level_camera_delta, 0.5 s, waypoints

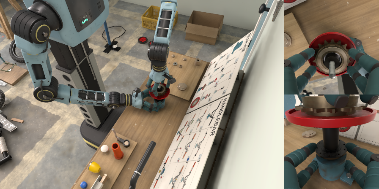R 22 862 615, 97 21 11, 11 0 -99, 47, tips 19 -32 131, 19 31 130, -19 30 131, -19 -31 131. L 32 765 618, 0 100 0, -76 0 -65, 57, tips 18 37 131, 19 -37 131, -19 -37 131, -19 37 131. Base. Camera 905, -5 80 60, 100 7 0

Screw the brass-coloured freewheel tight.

R500500500500500500485t500522494i500468488m500470490r500532488 L500500500500357500499t500500500i500500500m500500500r500500500 B500500500
